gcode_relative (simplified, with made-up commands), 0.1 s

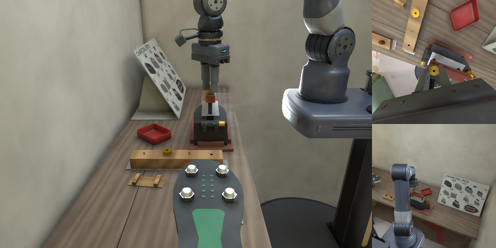R 441 158 191, 0 0 -100, 63 -78 0, 24. Base. Camera 451 925 412, 7 -91 -40, -100 -7 -4

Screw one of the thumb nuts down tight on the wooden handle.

G91 G1 X0.0 Y0.0 Z0.0 A-0.2 B0.1 C-11.6 S0.1
